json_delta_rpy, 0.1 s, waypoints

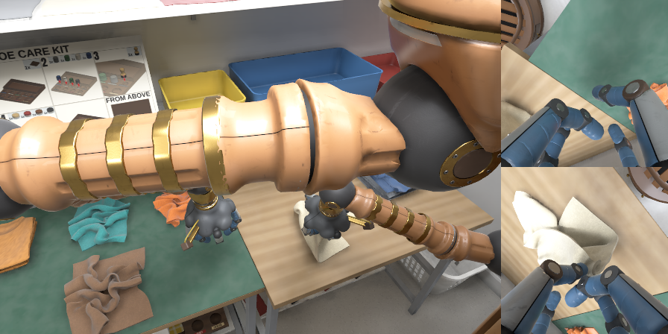R 426 75 143, 33 -20 -92, -1 98 -21, 3, tips 0 -6 176, -21 0 142, 0 16 178, -72 0 179. L 482 391 178, 17 -14 -98, 0 99 -14, 39, tips 0 30 179, -21 0 142, 0 -29 179, -72 0 179. Base. Camera -108 506 920, 73 -27 -64, -34 -94 1

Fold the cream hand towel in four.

{"right": {"position": {"x": -0.8, "y": 49.5, "z": -16.8}, "rotation": {"roll": -8.3, "pitch": -0.5, "yaw": -0.1}, "grip": 0.00, "thumb": {"thumb_x": 0.0, "thumb_y": 11.1, "thumb_z": -6.9}, "index": {"index_x": 0.4, "index_y": 0.0, "index_z": 0.7}, "middle": {"middle_x": 0.3, "middle_y": -12.8, "middle_z": -6.6}, "ring": {"ring_x": -0.1, "ring_y": 0.0, "ring_z": 0.0}}, "left": {"position": {"x": 0.4, "y": 57.8, "z": 0.4}, "rotation": {"roll": 1.5, "pitch": 0.0, "yaw": 0.1}, "thumb": {"thumb_x": 0.0, "thumb_y": 0.1, "thumb_z": 0.0}, "index": {"index_x": 0.0, "index_y": 0.0, "index_z": 0.1}, "middle": {"middle_x": -0.3, "middle_y": 0.2, "middle_z": 0.4}, "ring": {"ring_x": -0.4, "ring_y": 0.0, "ring_z": 0.0}}, "base": {"forward": 0.5, "left": 0.1, "turn_left": 0.0}}
